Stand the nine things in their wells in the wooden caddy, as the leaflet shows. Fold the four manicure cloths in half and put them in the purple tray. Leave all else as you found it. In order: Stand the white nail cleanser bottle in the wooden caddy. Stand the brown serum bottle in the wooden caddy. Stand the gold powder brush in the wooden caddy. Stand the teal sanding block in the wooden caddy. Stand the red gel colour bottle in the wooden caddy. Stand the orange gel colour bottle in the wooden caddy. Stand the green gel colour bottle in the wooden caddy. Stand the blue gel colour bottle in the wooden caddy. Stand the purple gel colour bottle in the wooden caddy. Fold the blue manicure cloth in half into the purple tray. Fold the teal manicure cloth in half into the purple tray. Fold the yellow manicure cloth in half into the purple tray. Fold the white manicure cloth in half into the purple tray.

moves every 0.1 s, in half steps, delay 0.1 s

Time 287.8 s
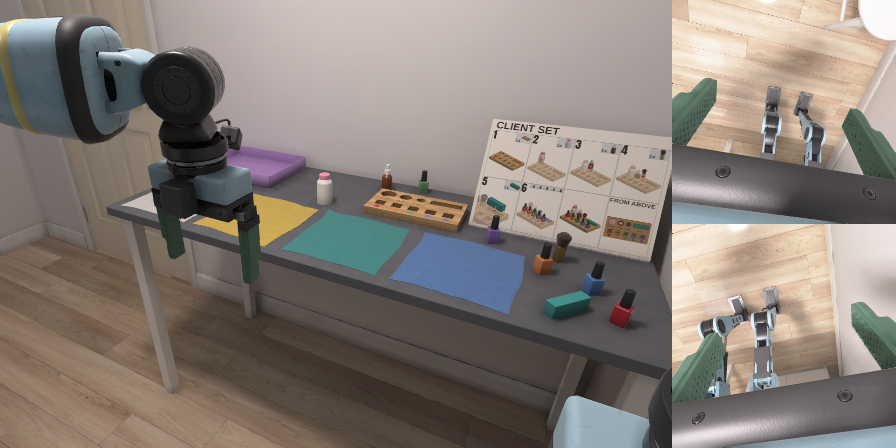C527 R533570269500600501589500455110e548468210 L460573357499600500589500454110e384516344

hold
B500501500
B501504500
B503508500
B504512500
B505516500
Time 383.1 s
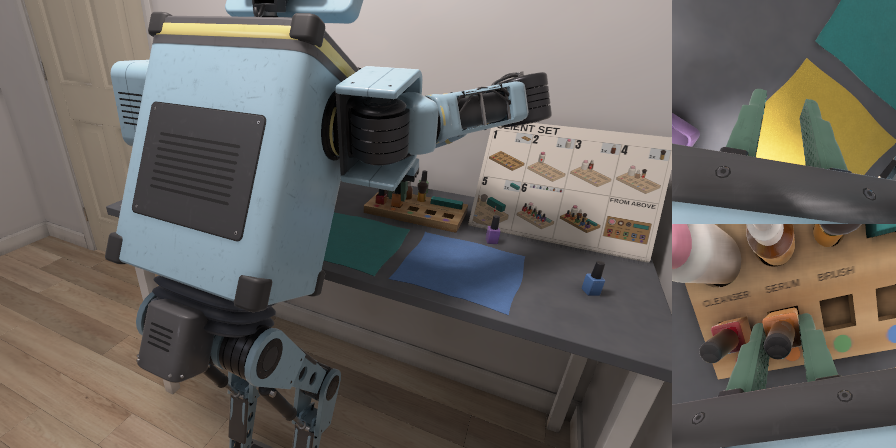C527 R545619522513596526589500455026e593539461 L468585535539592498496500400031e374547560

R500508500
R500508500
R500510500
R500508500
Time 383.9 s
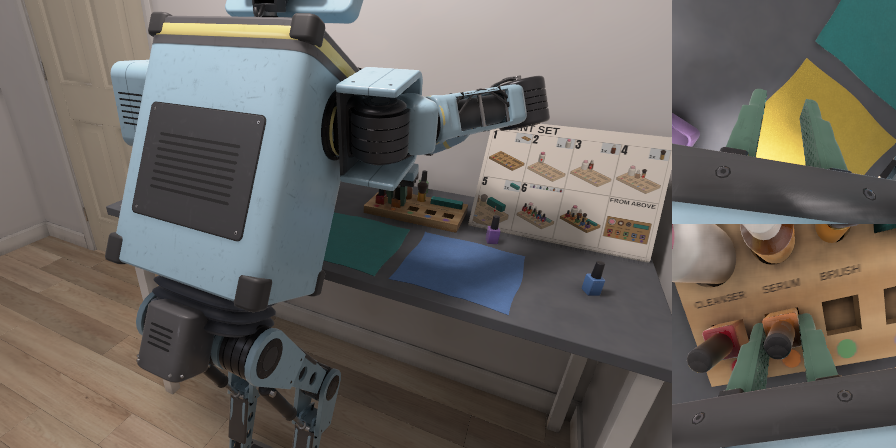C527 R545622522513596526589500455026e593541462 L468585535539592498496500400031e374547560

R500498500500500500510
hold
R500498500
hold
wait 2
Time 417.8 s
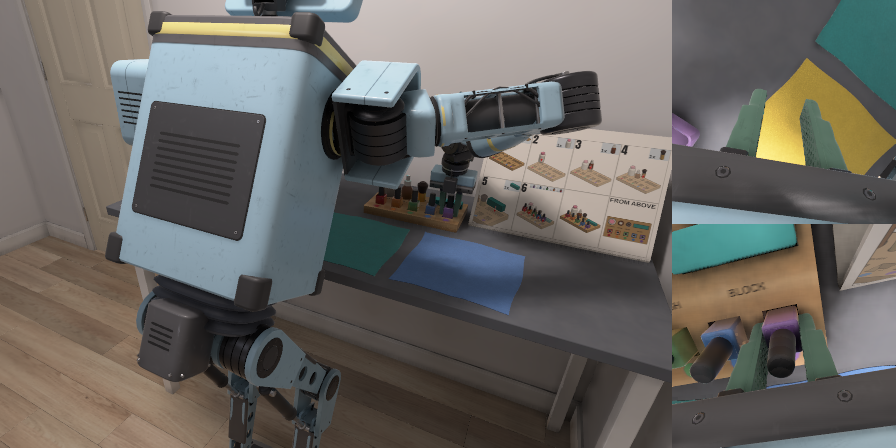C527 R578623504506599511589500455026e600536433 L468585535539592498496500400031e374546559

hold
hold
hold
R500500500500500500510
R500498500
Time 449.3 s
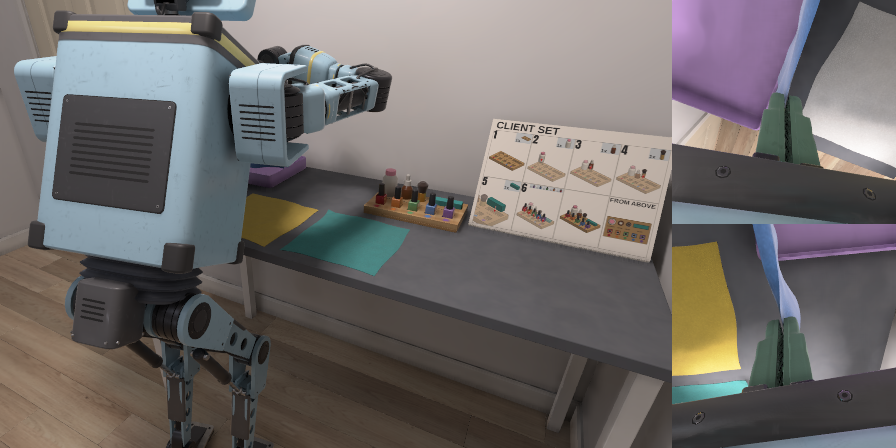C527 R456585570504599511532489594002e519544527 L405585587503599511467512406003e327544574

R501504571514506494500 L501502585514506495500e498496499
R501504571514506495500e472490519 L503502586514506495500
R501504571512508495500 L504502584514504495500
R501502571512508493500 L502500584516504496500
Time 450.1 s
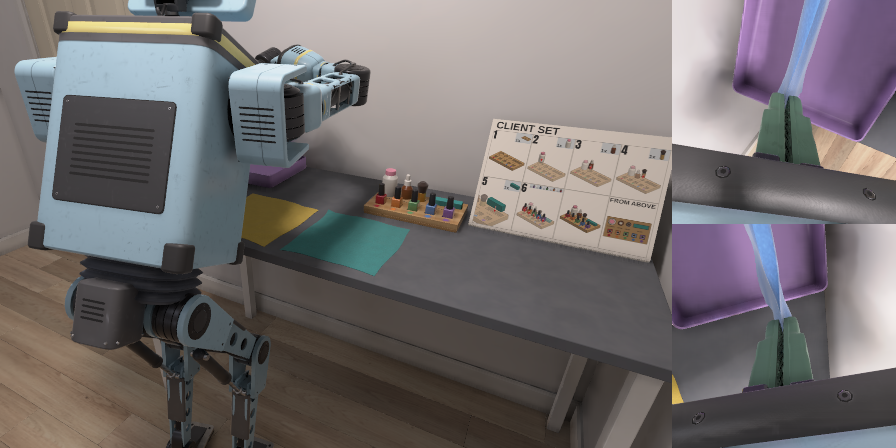C527 R455586599512595528539470587002e508543534 L406586621513595527460530413003e329545575

R502526561517506490500 L503524573519504493500
R503542549519506491500 L502538559519502491500
R507548529517502492500 L503548536517502492500
R507540512512500493500 L503538518514500494500
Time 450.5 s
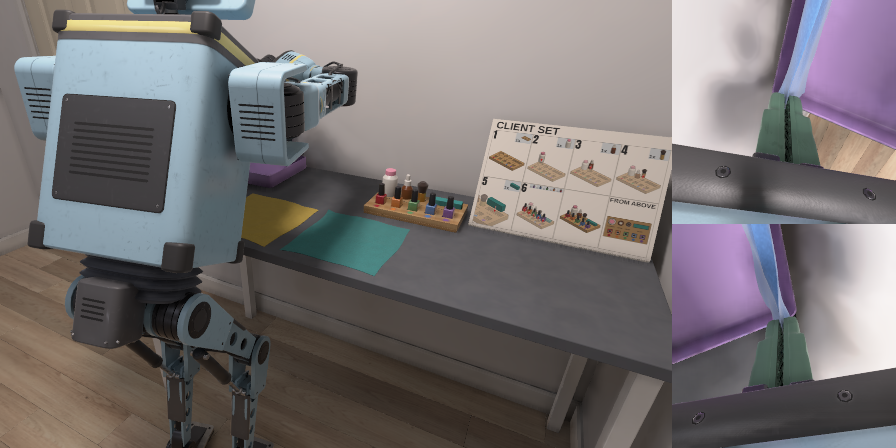C527 R455591611519591537541458581002e500545538 L407591635519591537459542419003e331548575

R505524504 L502522507
L499508504
hold
R504502499
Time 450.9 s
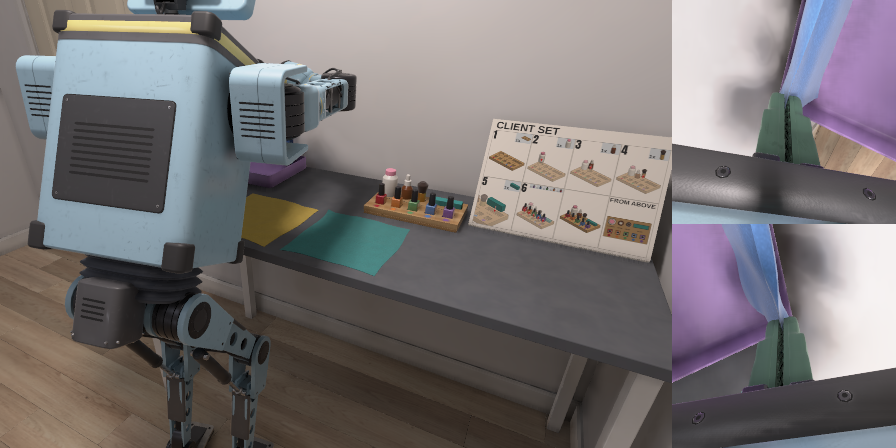C527 R455596613521588542540452579002e500548538 L407597637522588542460547422003e329552574

L499500502
hold
hold
hold
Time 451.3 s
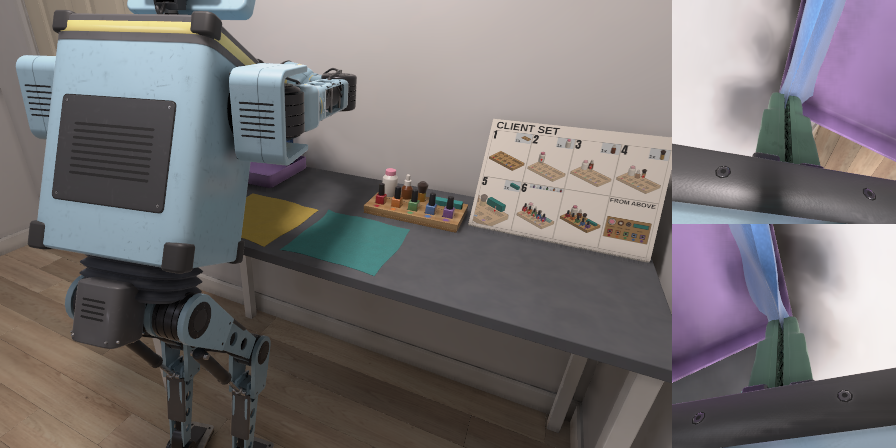C527 R455597613521588542540453579002e501548538 L407597637522588542460547422003e329552574

hold
hold
hold
hold
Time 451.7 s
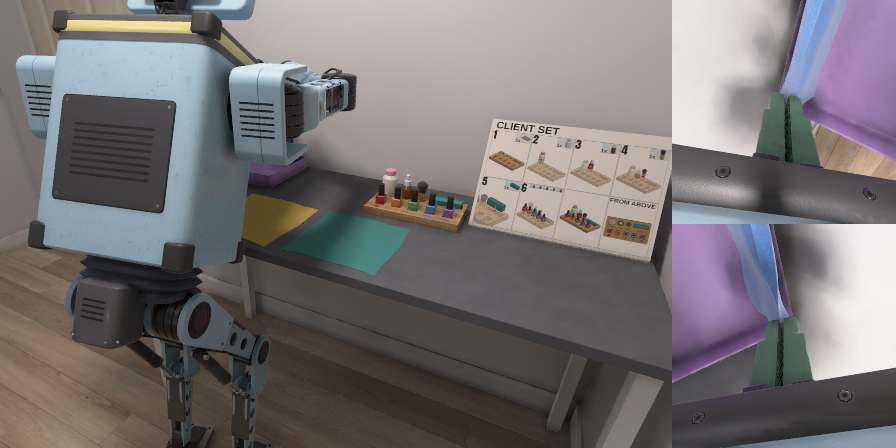C527 R455597613521588542540453579002e501548538 L407597637522588542460547422003e329552574

hold
hold
hold
hold
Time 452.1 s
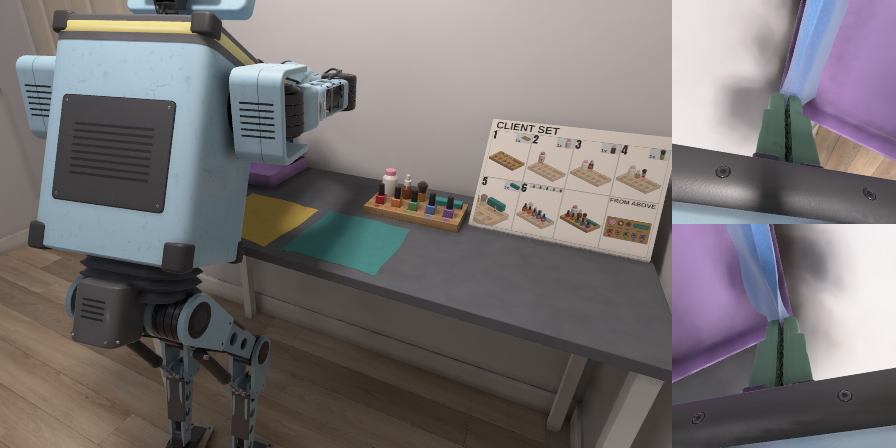C527 R455597613521588542540453579002e501548538 L407597637522588542460547422003e329552574

hold
hold
hold
hold
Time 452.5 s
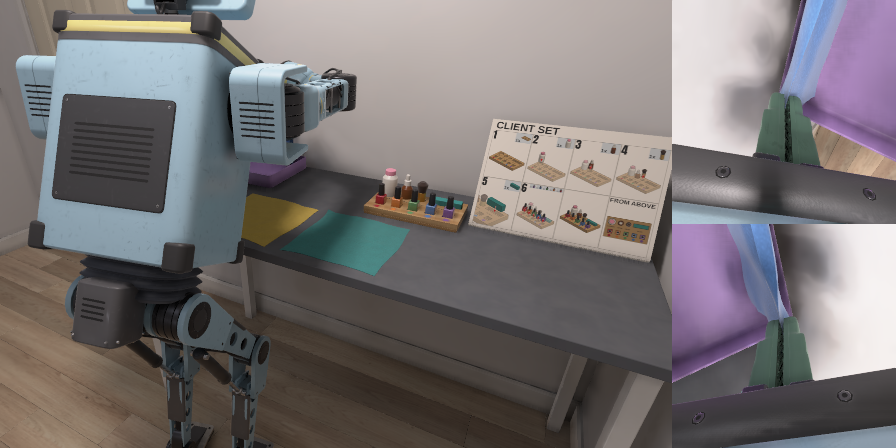C527 R455597613521588542540453579002e501548538 L407597637522588542460547422003e329552574

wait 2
R503510497 L498508501
R500518494 L497516497
R497526489 L492526490
R495530482 L490530485
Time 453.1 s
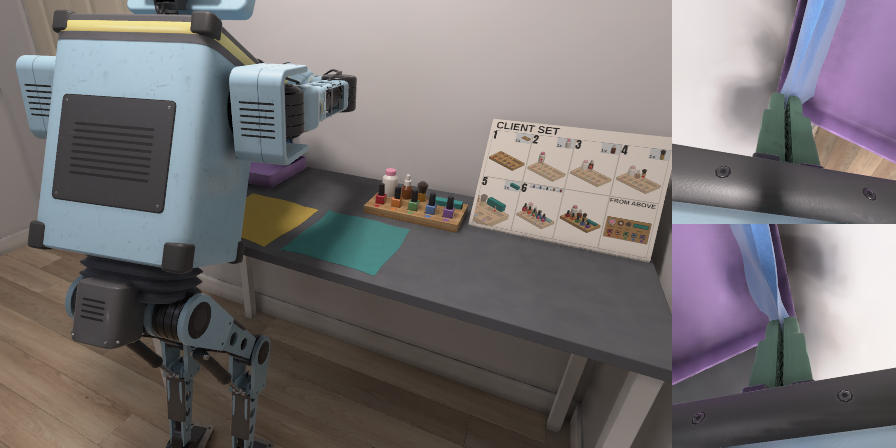C527 R455599612521588543540452579002e501550537 L407599636522588542460548422003e327553574

R492532475e507510498 L487532480
R491530473 L486528477
R491528473 L486528475
R491528473 L486526475e477504492
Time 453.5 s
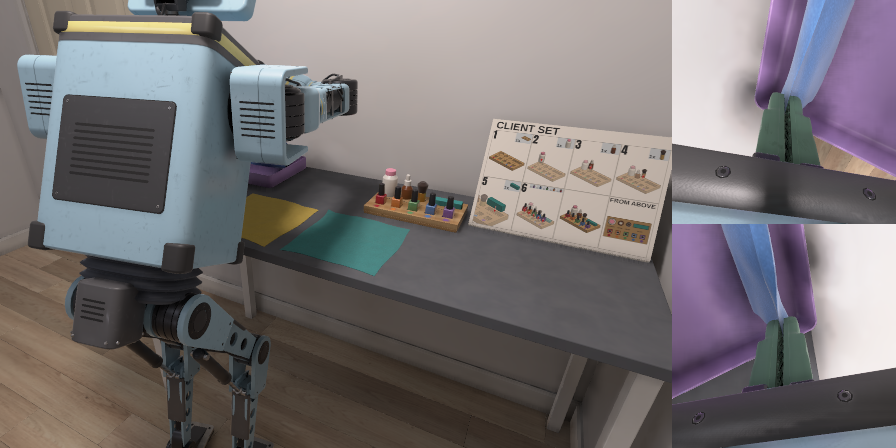C527 R452605607521588543539452579002e502552537 L404606631522588542460548422003e323557572

R491530471 L487528473
R490528470 L484526475
R489528472 L484528475
R489528472 L484528475
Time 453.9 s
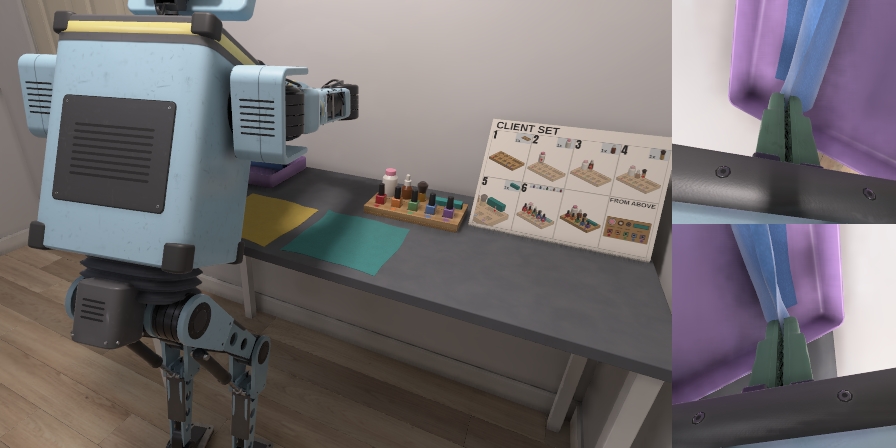C527 R449611601521588543540452578002e502556536 L401611625522588542460548422003e318559570

R490530470 L486528475
R490530470 L484528475
R489528472 L484528475
R489528472 L486528475
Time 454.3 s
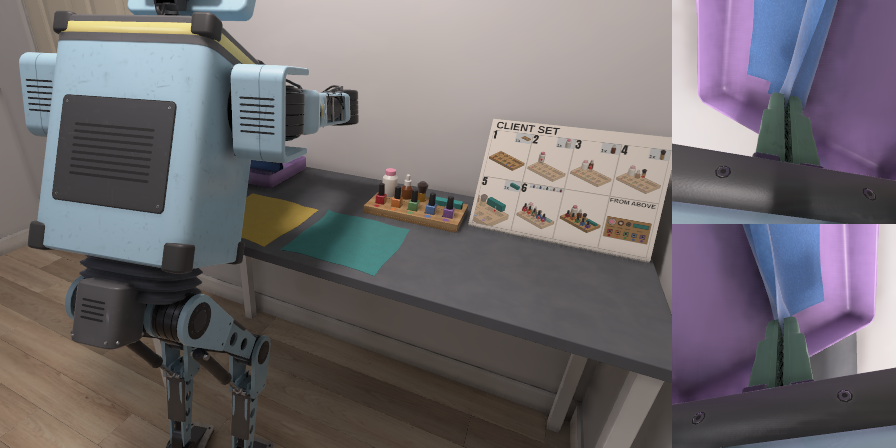C527 R446617595521588543540452578002e502559536 L398617619522588542460548422003e314561568

R490530470 L486528475
R491528473e498510499 L486526477
R492522477 L486522482
R494516484 L489516487
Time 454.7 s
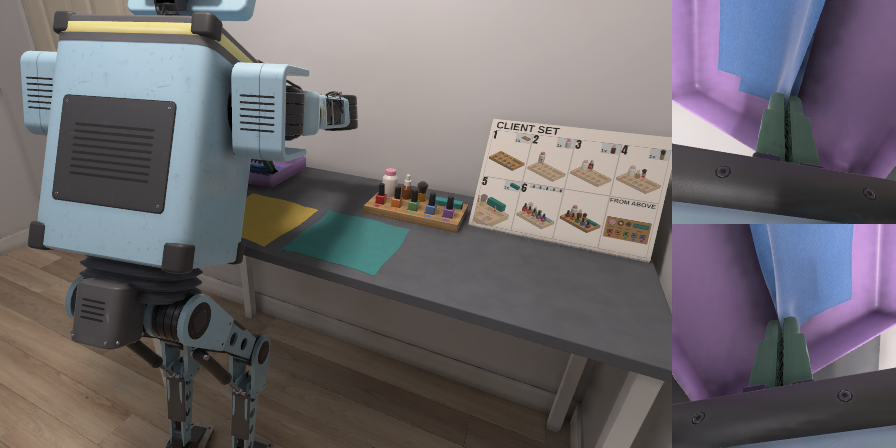C527 R443623589521588543539452578002e501562536 L395623614522588542460548422003e310564565

R499510489 L495508495
L498504499
R504502499
hold
